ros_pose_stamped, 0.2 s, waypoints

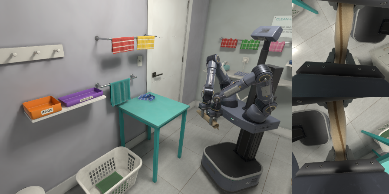R 414 -20 83, -1 0 -100, 100 -2 -1, 30. L 417 99 82, 0 0 -100, -100 2 0, 30. Base. Camera 1244 1026 796, -25 -88 -40, -96 27 1
right_pose: {position: {x: 0.4138, y: -0.0197, z: 0.0830}, orientation: {x: -0.715, y: -0.699, z: 0.003, w: 0.003}}
right_gripper: {position: 0.0295}
left_pose: {position: {x: 0.4172, y: 0.0986, z: 0.0821}, orientation: {x: 0.699, y: -0.715, z: 0.000, w: 0.001}}
left_gripper: {position: 0.0297}
base: {forward: 0.0000, left: 0.0000, turn_left: 0.000}

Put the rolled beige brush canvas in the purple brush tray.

right_pose: {position: {x: 0.4137, y: -0.0195, z: 0.0831}, orientation: {x: -0.714, y: -0.700, z: 0.003, w: 0.002}}
right_gripper: {position: 0.0261}
left_pose: {position: {x: 0.4170, y: 0.0989, z: 0.0823}, orientation: {x: 0.699, y: -0.716, z: 0.000, w: 0.001}}
left_gripper: {position: 0.0262}
base: {forward: 0.0016, left: 0.0004, turn_left: -0.004}
